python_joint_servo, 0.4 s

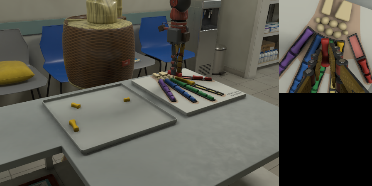R joints 8 18 37 96 -1 28 -10, 545 -73 896, 1 -1 -100, -4 100 -1, 14. Torso joints 278. Base. Camera 1137 -1062 1289, -57 72 -40, 78 63 2
arm.servo_j([0.138, 0.309, 0.650, 1.674, -0.015, 0.497, -0.166])
arm.gripper.move(0.014)
torso.move(0.278)
base.move(0.000, 0.000, 0.000)

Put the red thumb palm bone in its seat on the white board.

arm.servo_j([-0.002, 0.322, 0.666, 1.674, 0.004, 0.467, -0.431])
arm.gripper.move(0.000)
